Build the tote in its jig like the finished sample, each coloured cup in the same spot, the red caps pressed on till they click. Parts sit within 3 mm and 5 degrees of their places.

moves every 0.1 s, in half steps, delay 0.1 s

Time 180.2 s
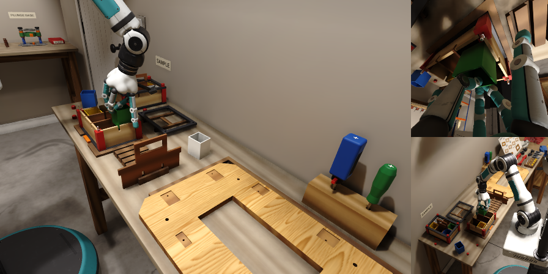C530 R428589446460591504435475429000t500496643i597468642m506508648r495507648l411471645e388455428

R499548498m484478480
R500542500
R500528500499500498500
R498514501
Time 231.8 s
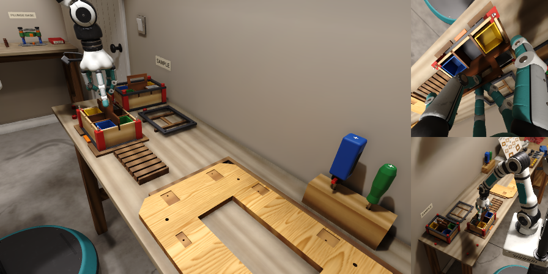C530 R418578457508599506577490562002t500492645i589471645m506508646r495508647l400467640e356435427

Rt499526480
Rt499526480
Rt499526480
R499500498t499526480
R499504496t499526480
R497510497501502497500t498526480
R497510497t498526480
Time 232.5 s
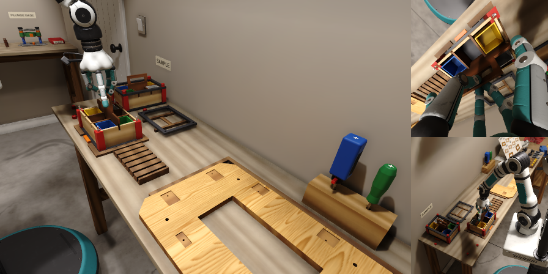C530 R418579457509599506578489562002t500492645i589471645m506508646r495508647l400467640e356435427

Rt498526480
Rt498526480
Rt498526480
Rt498526480
Rt498526480
Rt498526480
Rt498526480
Rt498526480
R499502498t498526480
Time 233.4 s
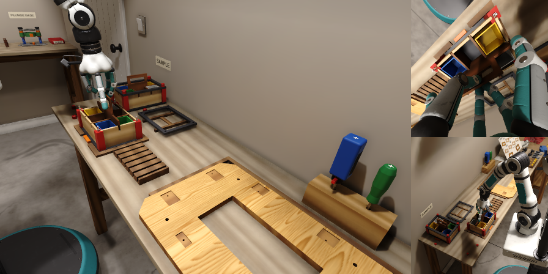C530 R417580457510599507578488562002t500492645i589471645m506508646r495508647l400467640e357435427

R499504498t498526480
R500506500t498526480
R499510498t498525480
R499498498t498525480r513479483
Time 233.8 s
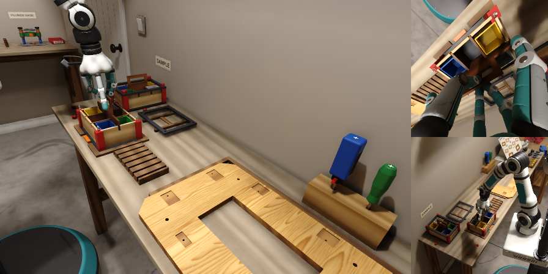C530 R417580457510599507578488562002t500493645i589471645m506508646r495508647l400467640e357436427

Rt498525480
Rt498525481
Rt498525481
Rt498525481
Rt498525480
R499498498t498525480
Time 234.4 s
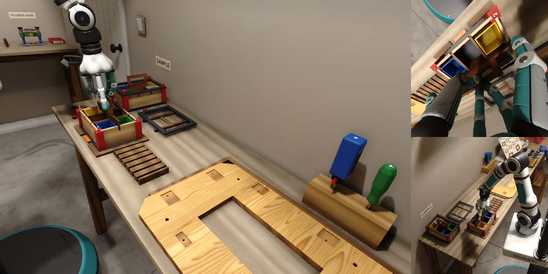C530 R417580457510599507578488562002t500492645i589471645m506508646r495508647l400467640e357436427

R499494498t498525481
R499492498t498525481
Rt498525481
Rt498525481
Rt498525480
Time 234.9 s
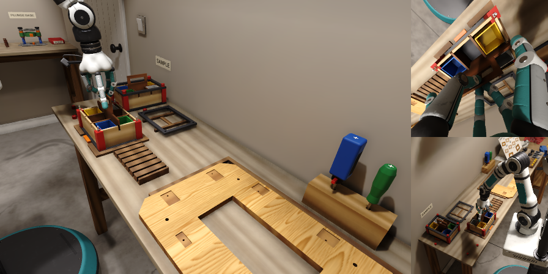C530 R417579457510599507578488562002t500492645i589471645m506508646r495508647l400467640e356435427

Rt498525480
Rt498525481
Rt498525481
Rt498525480
Rt498525480
Rt498525480
R499500498t498525481
R499504498501500502500t498525481
R497504497t498525480m483474474
Rt498525480
Rt498525481
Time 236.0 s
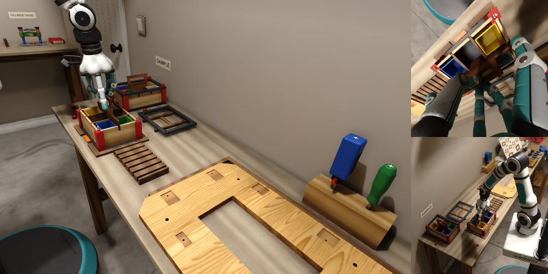C530 R417580457509599507578489562002t500492645i589471645m505508646r494508647l400467640e357436427

R499500498t498525481
R502500499t498525481
R503500501t498525481
Rt498525481
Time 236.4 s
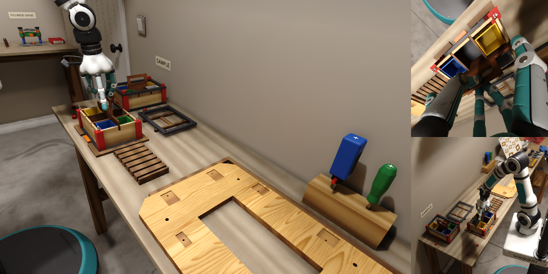C530 R417580457509599507578489562002t500492645i589471645m505508646r494508647l400467640e358436427

R499500498t498525481
R497502497t498525481
Rt498525481
R497502497t498525481
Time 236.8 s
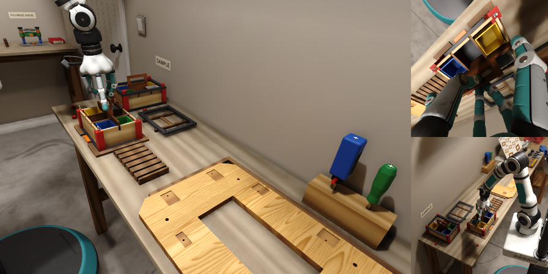C530 R417581457509599507578489562002t500492645i589471645m505508646r494508647l400467640e358436427

R497500499t498525481
Rt498525481
Rt498525481
Rt498525481
Rt498525481
Rt498525481
R497498499t498525481m484474475
R497494499t498525481
R497492499t498525481
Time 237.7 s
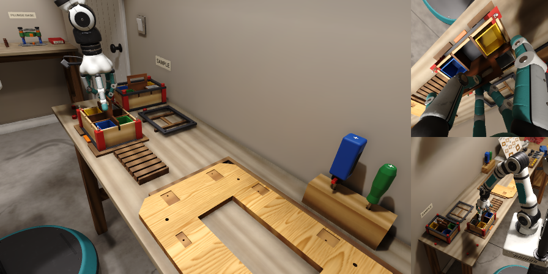C530 R417580457509599507578489562002t500492645i589471645m505508646r494508647l400467640e357436427

Rt498525481
Rt498525481
R501498497t498525481
Rt498525481
